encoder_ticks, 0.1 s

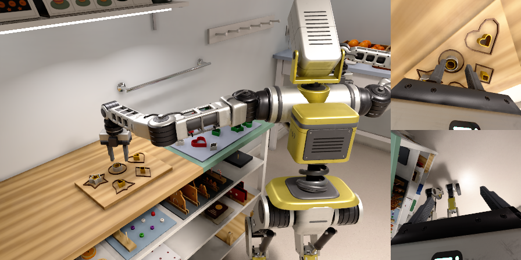R joints 112 61 -93 125 -72 97 -115, 336 -224 201, 0 0 -100, 0 -100 0, 110. L joints 98 118 -99 77 -93 87 -46, 134 699 65, 0 0 -100, -8 -100 0, 47. Torso joints 354. Base. Camera -902 410 722, 88 -2 -47, -3 -100 -3
3326,2746,988,3476,1233,3153,740,110,3164,3392,922,2921,986,3039,1530,47,354,0,0,2048

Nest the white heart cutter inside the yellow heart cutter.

3327,2747,988,3475,1233,3153,739,110,3152,3395,933,3015,988,3045,1706,48,354,0,0,2048
